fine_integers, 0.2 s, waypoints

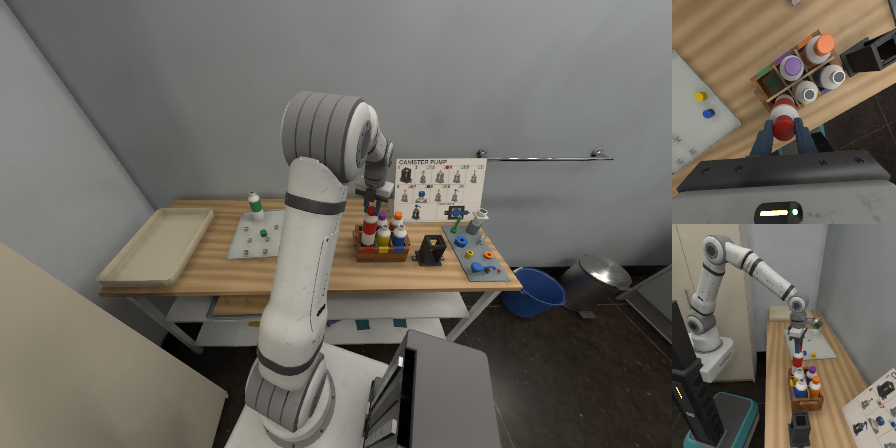R 16 -544 249, -1 -8 -100, -99 16 0, 28. Base. Head -72 43. Camera -51 71 750, 22 -70 -68, -95 -31 0
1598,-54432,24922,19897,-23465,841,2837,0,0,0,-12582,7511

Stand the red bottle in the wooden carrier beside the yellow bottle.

1591,-54435,20805,19898,-23459,847,34,8,-5,4,-12582,7511
